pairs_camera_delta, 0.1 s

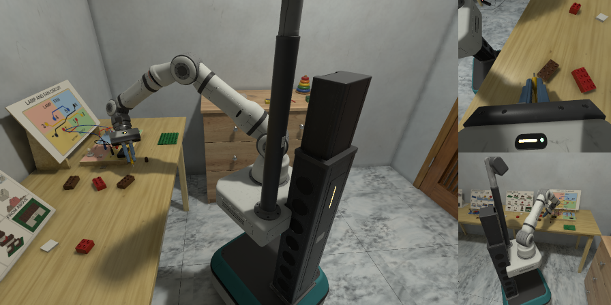R -394 27 928, 31 94 -14, -88 23 -41, 10. Base. Camera 567, 0 -86 -51

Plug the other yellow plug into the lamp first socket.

position x=-19 y=-30 z=-6 rotation rx=+12.0 ry=-6.0 rz=+4.4 grip=-10 | base forward=+0 left=+0 turn_left=+0.0
